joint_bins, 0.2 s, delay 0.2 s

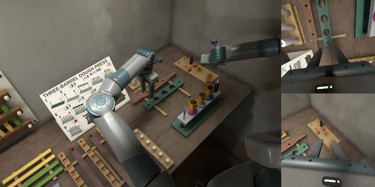R joints 122 31 -124 101 -108 69 96, 759 -247 180, 59 -25 -77, -39 -92 0, 46. L joints 104 25 -99 77 -77 90 -13, 701 144 137, 0 0 -100, -90 -43 0, 53. Torso joints 583. Base. Camera -39 345 997, 65 -14 -75, -28 -96 -6

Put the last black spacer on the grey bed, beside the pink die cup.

112 121 130 91 131 103 95 91 128 128 128 128 128 128 128 106 128 128 128 128
